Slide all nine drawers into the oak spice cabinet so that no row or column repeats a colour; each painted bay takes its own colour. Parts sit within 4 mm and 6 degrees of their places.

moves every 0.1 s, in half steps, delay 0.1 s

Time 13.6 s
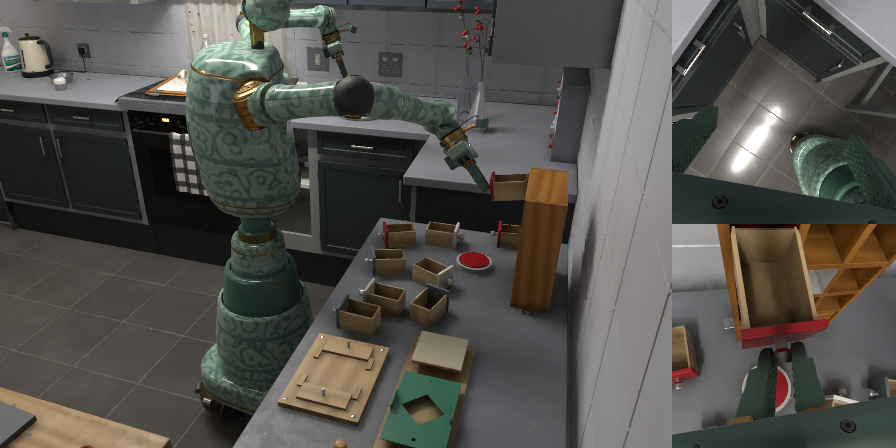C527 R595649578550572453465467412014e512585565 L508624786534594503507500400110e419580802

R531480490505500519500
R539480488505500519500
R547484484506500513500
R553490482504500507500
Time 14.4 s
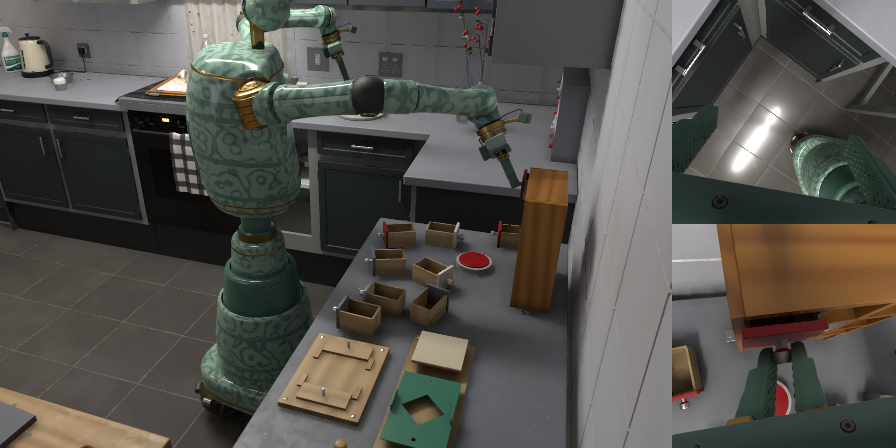C527 R611645572539582457470467411014e521589578 L508624786534594503507500400110e419580802

hold
R503498500
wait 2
R503498500500500500522
R501498502500500500530
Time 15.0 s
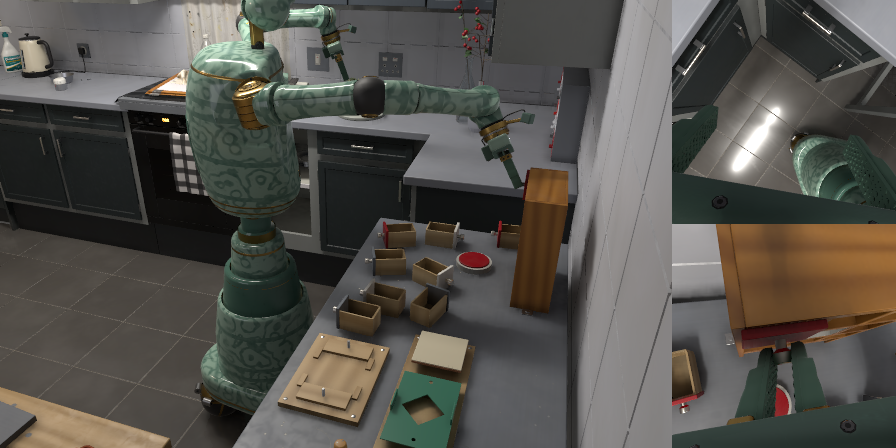C527 R612645572539582457470467411014e521590579 L507624786534594503507500400110e419580802

hold
hold
hold
R494498499
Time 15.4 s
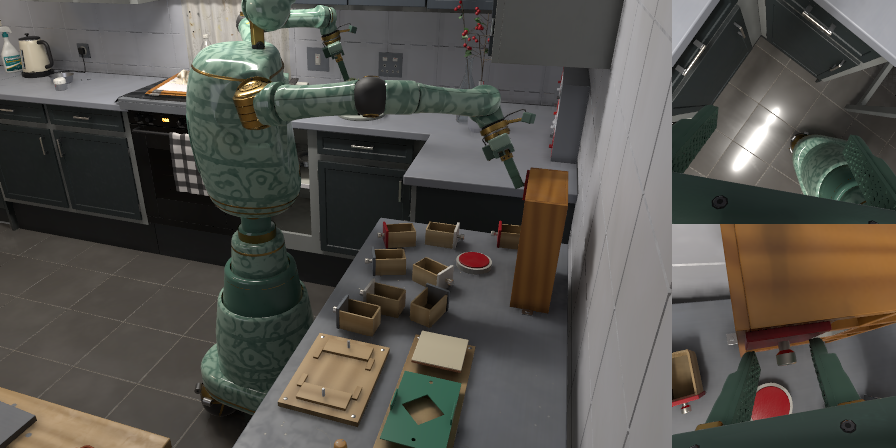C527 R612645573539582457470467411044e521590580 L508624786534594503507500400110e419580802

R471496509
R442494517502500499500
R415500511504502499500
R404510494507502499500
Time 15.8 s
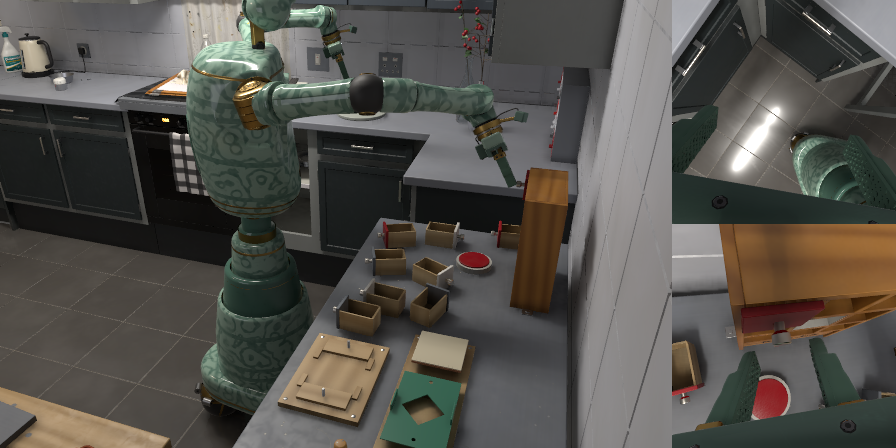C527 R604644575539581457470468410044e515585570 L508624786534594502507500400110e419580802

R411528465510504499500
R423542442510504499500
R426550434510504499500
R425548438510504499500
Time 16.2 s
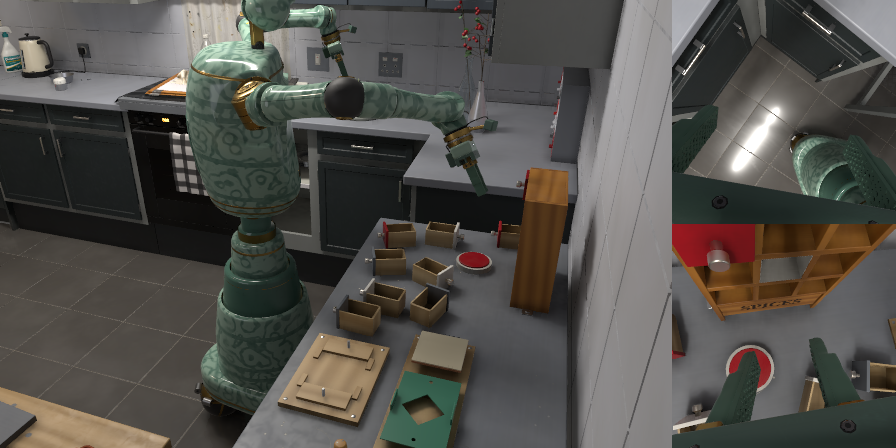C527 R586650567540583462468473409044e501587553 L508624786534594502507500400110e419580802

R419546443510504499500
R415544448510504499500
R413542455510504497500
R410542458510502497500
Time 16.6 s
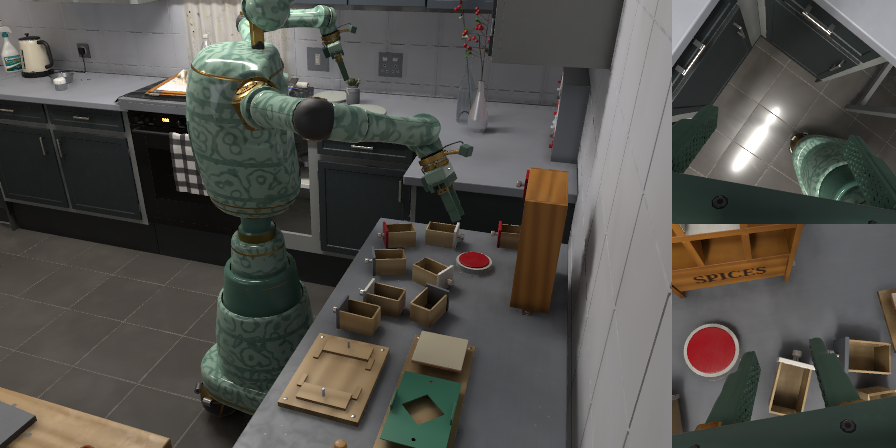C527 R569660555540586467465481408044e483595539 L508624786534594502507500400110e419580802

R407540463509502498500
R403538469510504499500
R403536471510504499500
R403536474509504498500e389536489 Le500500500
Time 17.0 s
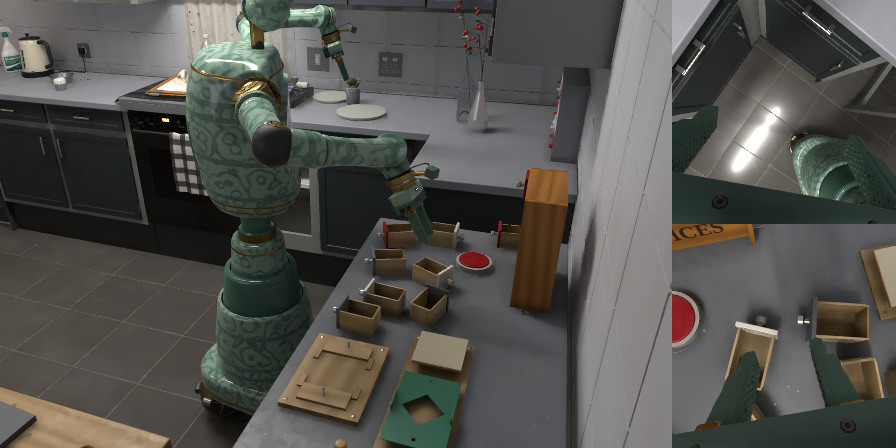C527 R549669548541587472462488408044e460606532 L508624786534594502507500400110e419580802

R400534477509504498500e388522497
R398532478509504498500e389506504
R401530484509502498500
R402530486509502498500
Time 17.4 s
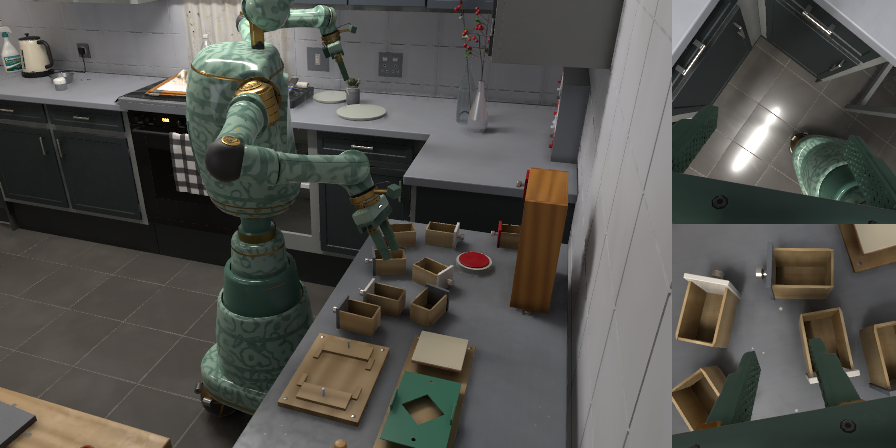C527 R528676543542588477460495408044e436609533 L508624786534594502507500400110e419580802

R412528488509504498500
R429522489507504499500
R459512495
hold
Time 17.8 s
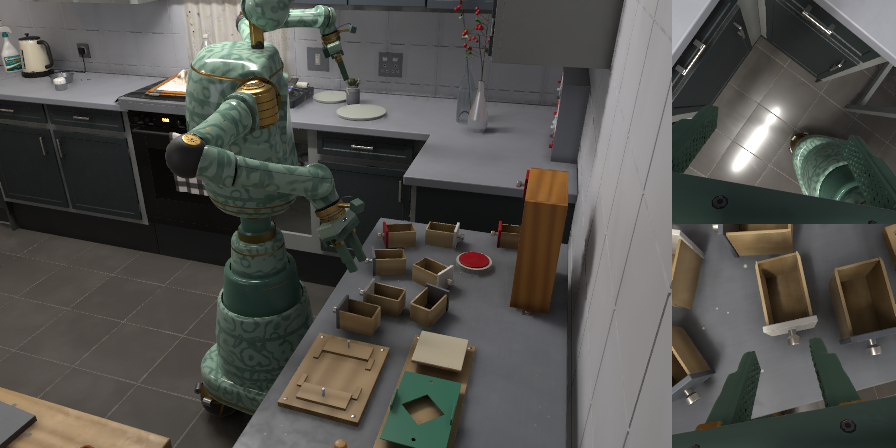C527 R511681540543588480458500409044e420608538 L507624786534594502507500400110e419580802

hold
hold
hold
hold
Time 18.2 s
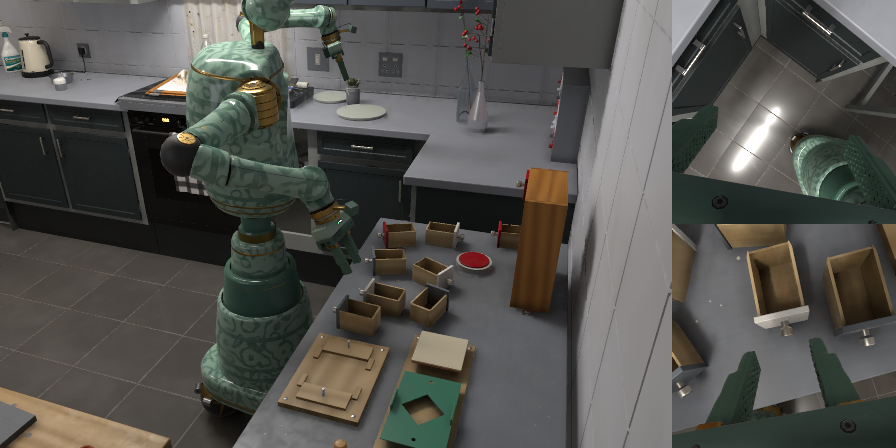C527 R510681540542588480458500409044e420608538 L508624786534594502507500400110e419580802

R499500498
hold
hold
hold
R515534493
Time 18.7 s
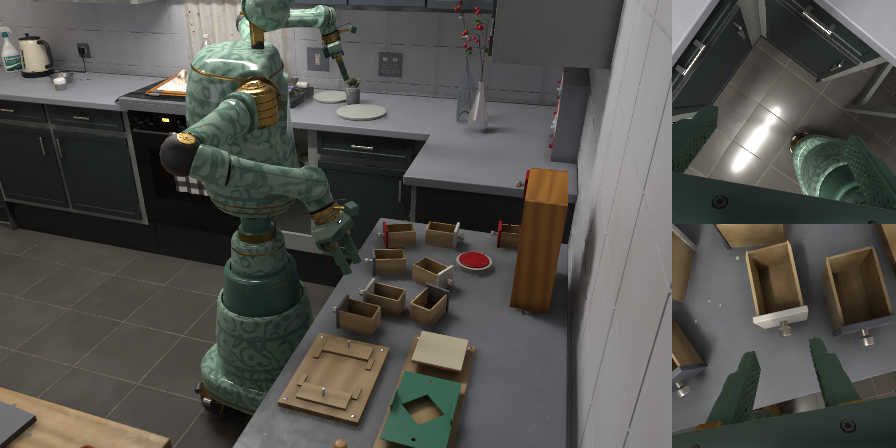C527 R510681540542588480458500409044e420608538 L508624786534594503507500400110e419580802

R528566487
R527574485
R518564490e548502486
R507544496e538496489
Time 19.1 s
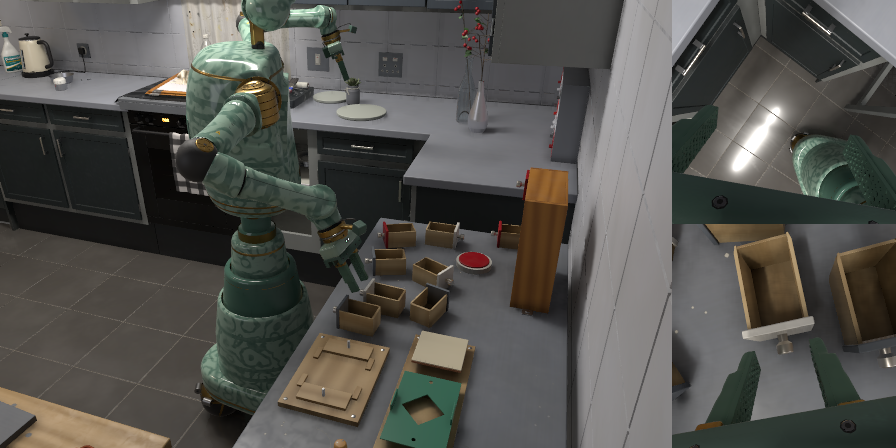C527 R515695538542588480458500409044e431610535 L508624786534594503507500400110e419580802

R502526499e526494494
R500512500
hold
hold
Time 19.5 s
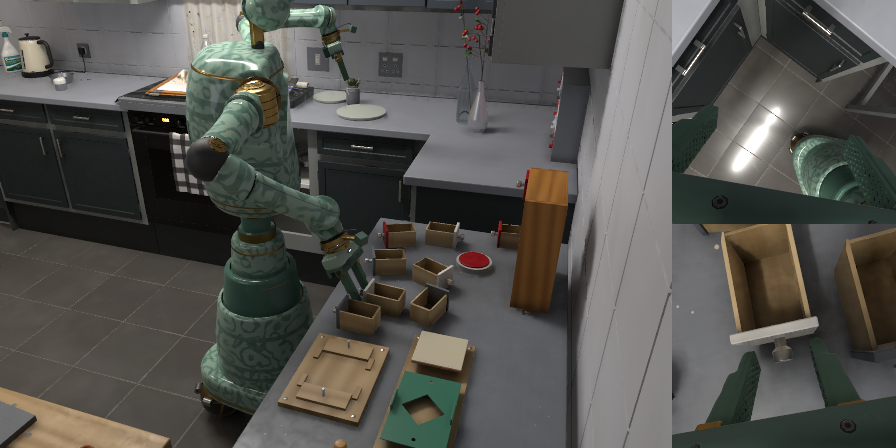C527 R516699538542588480458500409044e434609534 L508624786534594503507500400110e419580802

R500500500499500498460
R500500500499500498460
R500500500500500500473
hold
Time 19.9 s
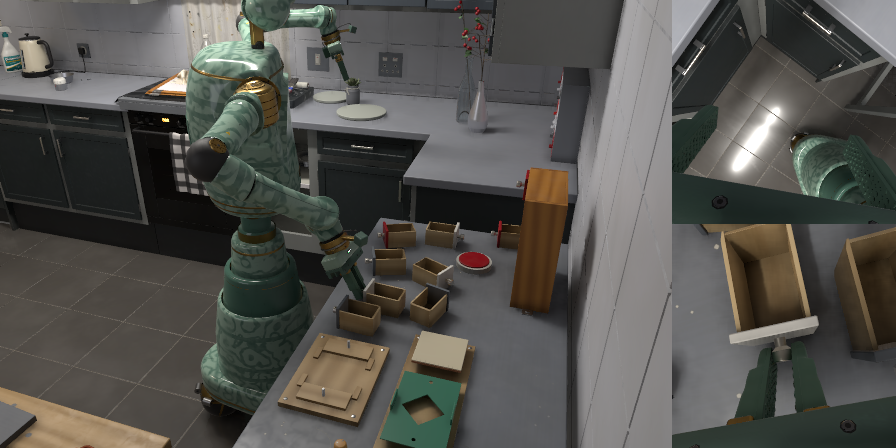C527 R516699538543588480458500409014e434610534 L508624786534594502507500400110e419580802

hold
hold
R498470501
R501438502
R511414507500500497500
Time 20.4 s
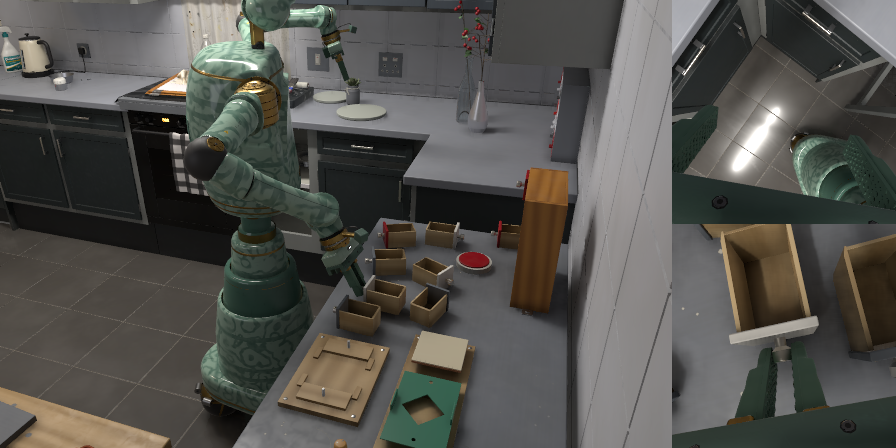C527 R516693538543588480458500409014e432608534 L508624786534594503507500400110e419580802

R527406517498498494500e483488504
R552424535498496494500e522498495
R576450551498496494500e567504486
R591476559496498493500e601502486
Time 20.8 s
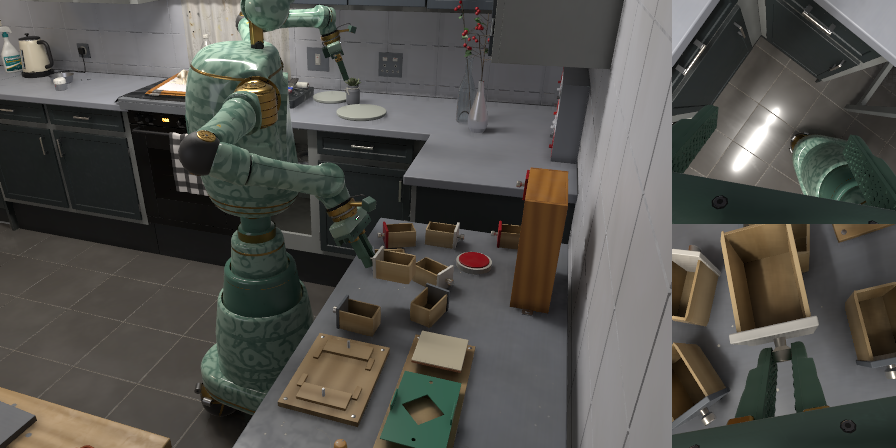C527 R526677544546586480460500408014e436606533 L507624786534594503507500400110e419580802

R594492562496498493500e614500490
R594500562496496493500
R594502562496496493500
R592504564499496493500
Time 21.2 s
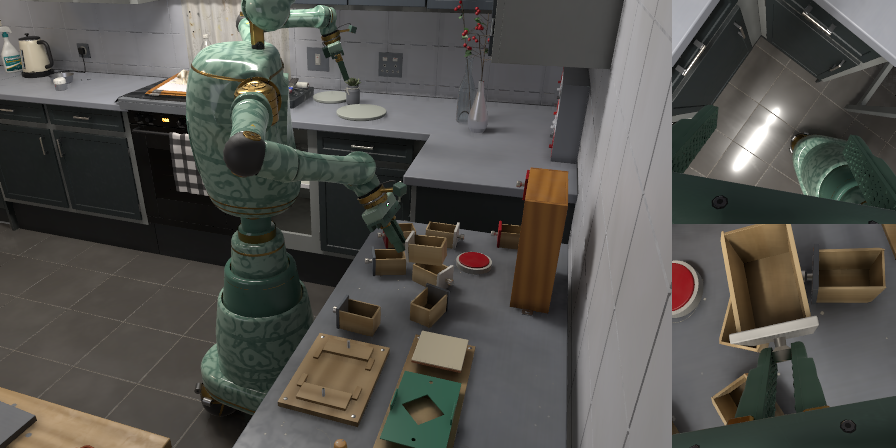C527 R546677557551583479462500408014e461606533 L508624786534594503507500400110e419580802

R594504565499496493500
R594504562496496493500
R594504562496496493500e607492544
R591504562499498493500e600496552
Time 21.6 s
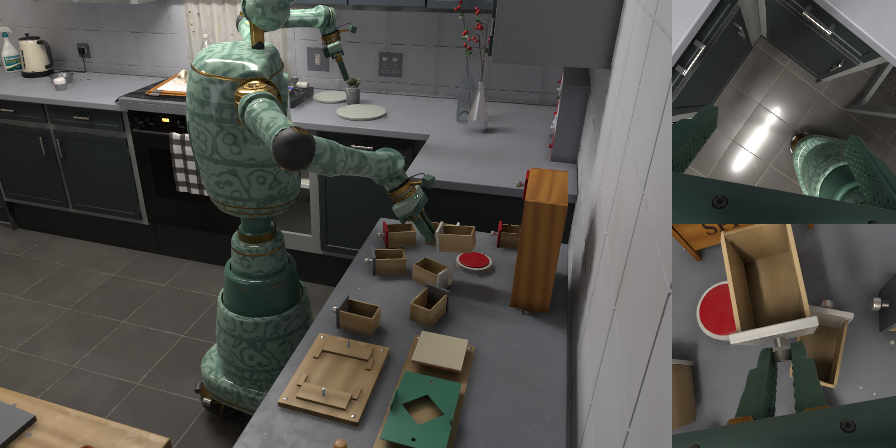C527 R566678571555581479464500407014e485605540 L508624786534594503507500400110e419580802

R588500559499498493500
R575502552498496494500
R560502541498496494500
R534500521
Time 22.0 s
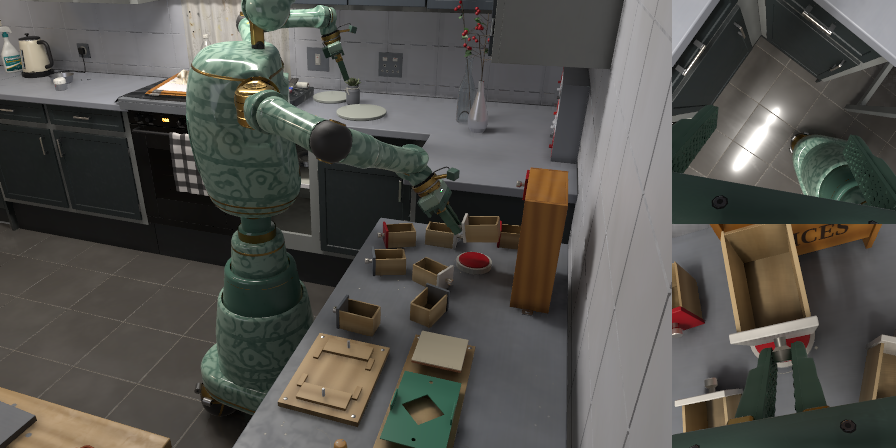C527 R583679582559578479466500406014e501606551 L508624786534594503507500400110e419580802

R511498507
hold
hold
R523500486
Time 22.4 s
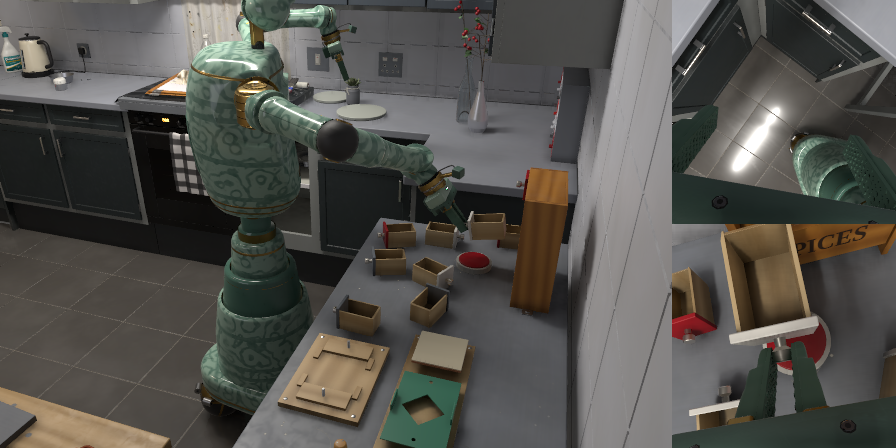C527 R584679583559578479466501406014e502606552 L508624786534594503507500400110e419580802

R545500478
R544502481
R531504487
R520502493
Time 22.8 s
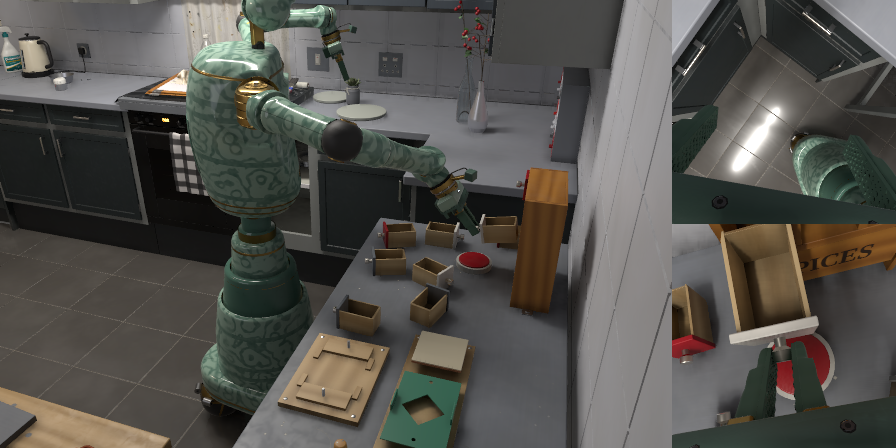C527 R593680580559578479466500406014e505607554 L508624786534594503507500400110e419580802

R515500493500500503500
R516494492502500509500
R520484493506500516500
R529480488507500520500
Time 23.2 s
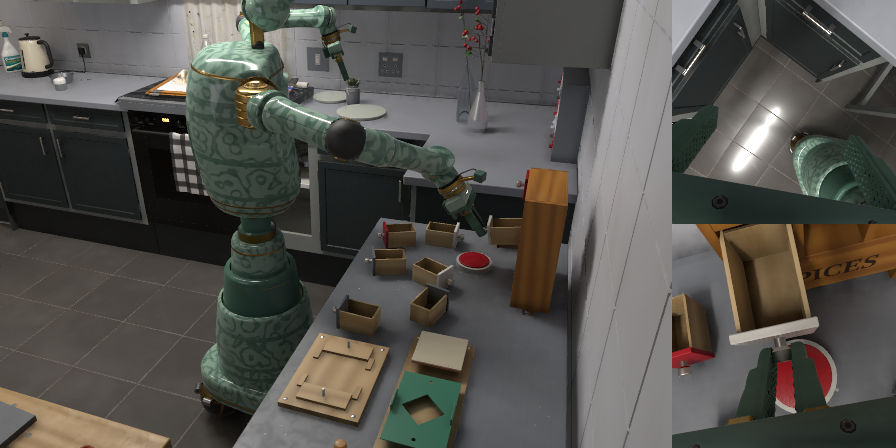C527 R596679578554582481466500406014e508606557 L508624786534594503507500400110e419580802

R538480486505500519500
R547484484506500513500
R553488482504500507500
R547496484
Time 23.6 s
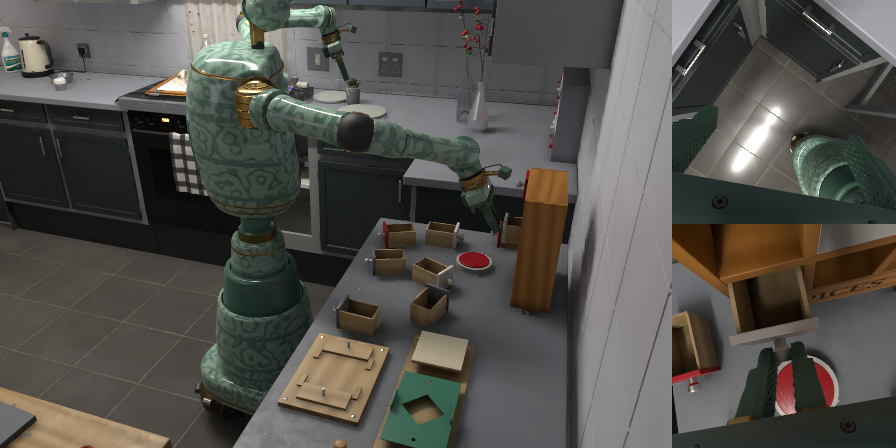C527 R606675575545588484466500406014e514606565 L508624786534594503507500400110e419580802

R537498488
R524500491
R513498494
R506500498
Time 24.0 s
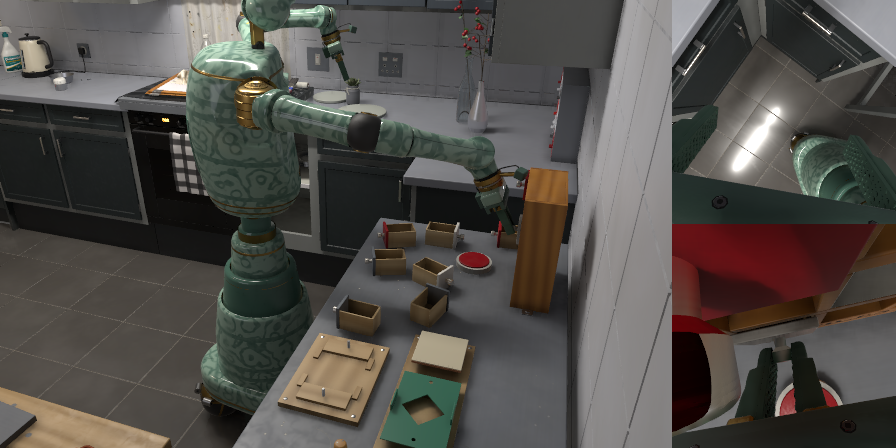C527 R611676573544588484466500406014e518608571 L508624786534594503507500400110e419580802

R505498496
hold
hold
R503498497500500500522
R503498497500500500530
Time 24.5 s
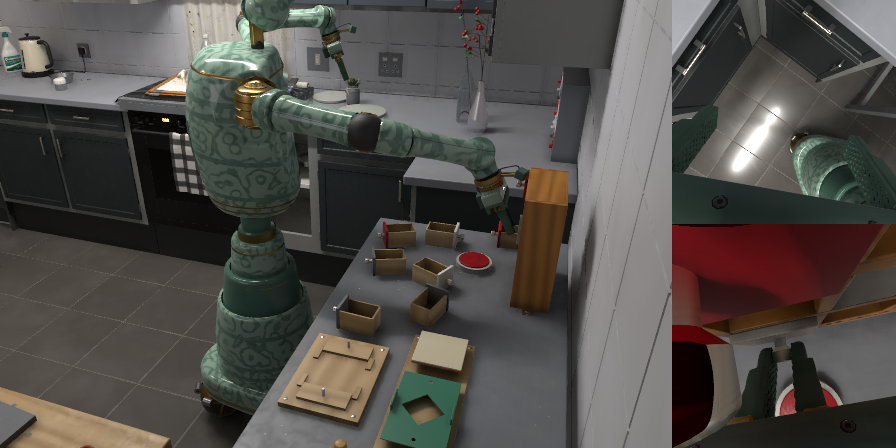C527 R611676573544588484466500406014e518608572 L507624786534594502507500400110e419580802

hold
hold
hold
R493500501
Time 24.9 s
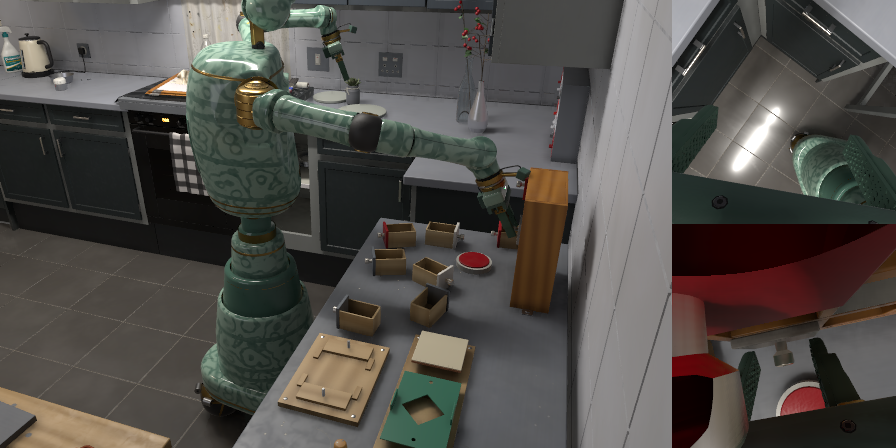C527 R612675573544588484466500406044e518608572 L508624786534594503507500400110e419580802

R470498504
R440496506499502498500
R414496494
R400500477
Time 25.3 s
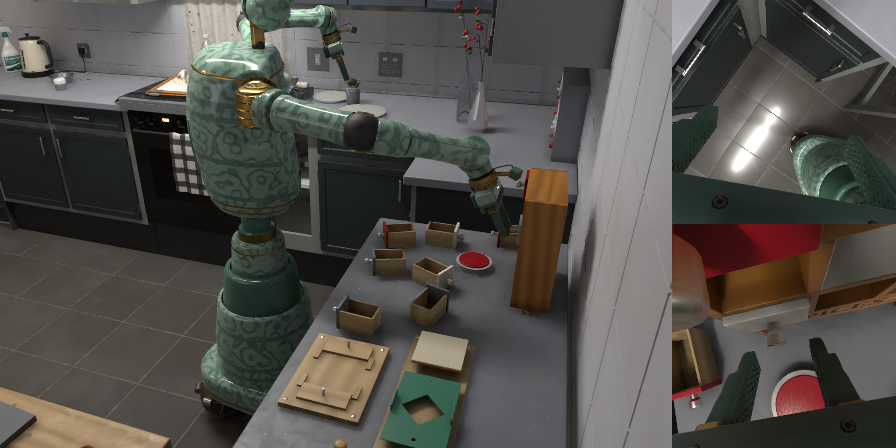C527 R604675573545588483466500406044e511604561 L508624786534594502507500400110e419580802

R397504464
R399504457500502500500
R399506454
R401506453500502500500
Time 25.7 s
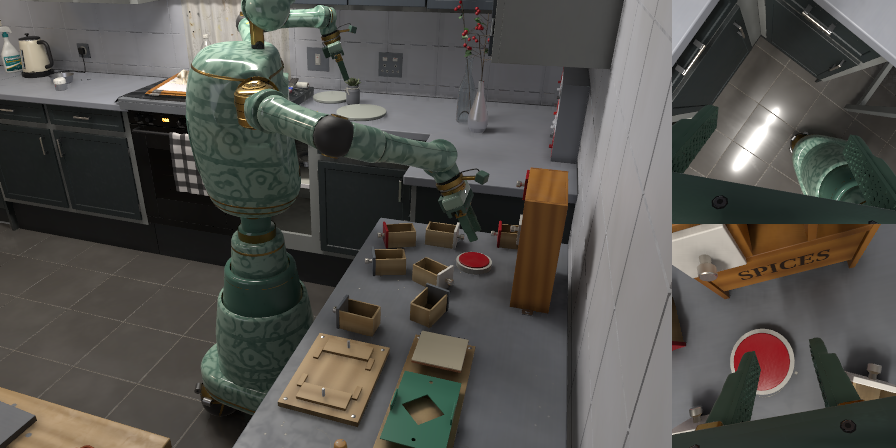C527 R582676566545587483465500406044e494603545 L508624786534594502507500400110e419580802

R401506453
R401506453501502502500
R401506453
R401506453500502500500
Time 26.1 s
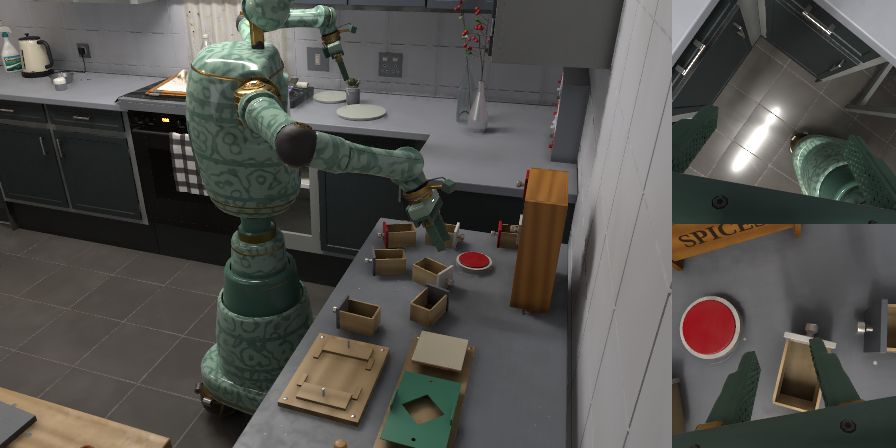C527 R562677556545587483464500407044e473604535 L508624786534594502507500400110e419580802

R401506453
R402506454500502500500
R402506454500502500500e387514498
R402506454500502500500e383514504
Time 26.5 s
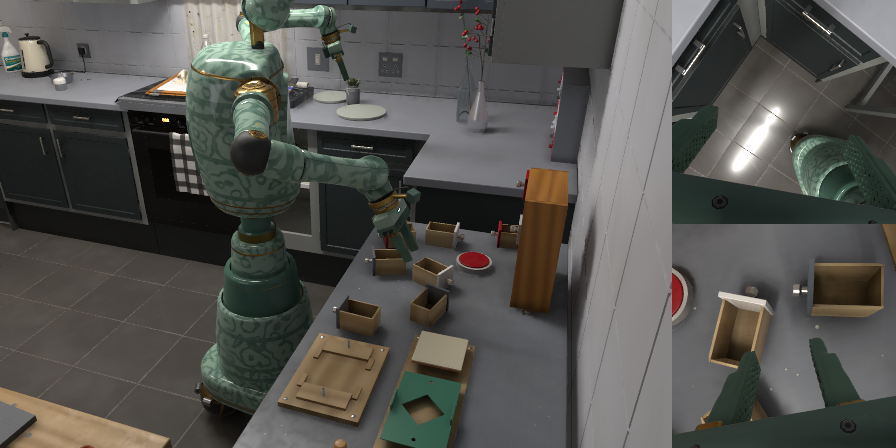C527 R541678546546587482463500407044e449606532 L508624786534594502507500400110e419580802

R403506456500502500500e385510512
R402506454500502500500e389500523
R403506453500502500500e397496529
R403508453500502500500e406474531
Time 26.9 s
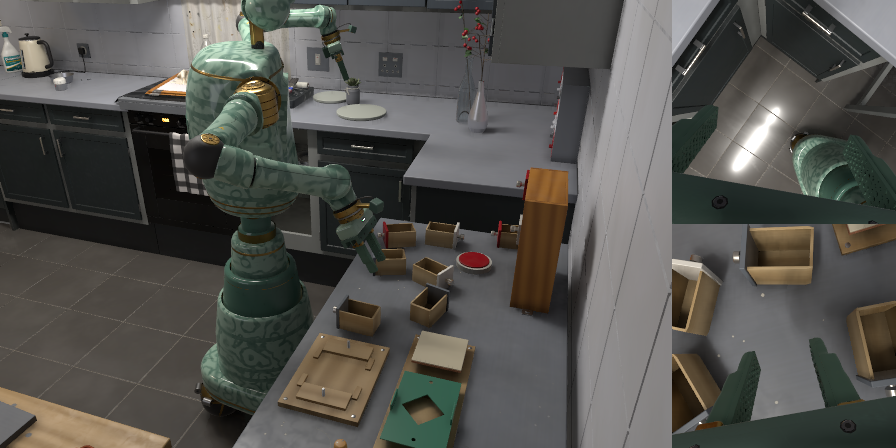C527 R519679536546587481461500408044e425607536 L508624786534594502507500400110e419580802

R405508455500502500500e418454532
R406506456500502500500e439434530
R415504461500502500500e459432526
R431502467500502500500e475436521
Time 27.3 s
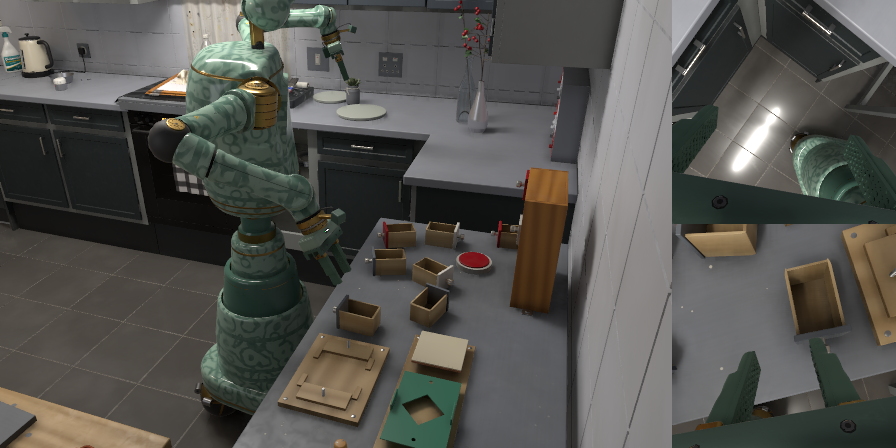C527 R499681527546587480460500408044e411595543 L507624786534594503507500400110e419580802

R462502480e491462511
R488502492e500486503
Re500498500
R500500500
